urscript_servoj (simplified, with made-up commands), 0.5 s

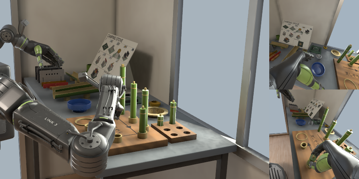R joints 35 69 -23 127 92 -68 22, 380 -201 93, -16 33 -93, 86 51 3, 18, tips 16 30 125, 21 63 126, 4 61 126, -10 40 66, -21 39 59. L joints 39 69 -8 124 81 -72 72, 449 250 217, 17 -68 -71, -97 -25 1, 96, tips 15 12 123, 21 -106 124, 4 -106 125, -13 -107 122, -28 -104 102. Torso joints 250. Base. Camera -388 -1268 582, 63 73 -27, 76 -65 2
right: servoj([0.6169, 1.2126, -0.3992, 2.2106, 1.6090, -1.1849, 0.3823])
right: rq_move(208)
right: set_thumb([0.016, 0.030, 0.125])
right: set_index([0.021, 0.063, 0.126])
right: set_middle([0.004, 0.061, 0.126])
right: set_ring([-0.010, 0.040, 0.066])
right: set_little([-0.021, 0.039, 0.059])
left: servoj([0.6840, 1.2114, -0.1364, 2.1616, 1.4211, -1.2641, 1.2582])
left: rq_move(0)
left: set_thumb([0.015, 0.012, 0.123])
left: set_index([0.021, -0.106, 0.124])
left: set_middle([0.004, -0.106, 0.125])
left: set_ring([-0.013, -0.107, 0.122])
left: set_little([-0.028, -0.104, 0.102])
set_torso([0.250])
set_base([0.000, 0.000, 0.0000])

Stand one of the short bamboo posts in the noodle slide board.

right: servoj([0.5736, 1.2184, -0.4069, 2.2114, 1.5869, -1.1471, 0.3645])
right: rq_move(248)
right: set_thumb([0.016, 0.035, 0.123])
right: set_index([0.020, 0.059, 0.125])
right: set_middle([0.004, 0.059, 0.125])
right: set_little([-0.022, 0.039, 0.059])
left: servoj([0.6850, 1.2107, -0.1374, 2.1610, 1.4206, -1.2644, 1.2579])
set_base([0.000, 0.000, 0.0001])
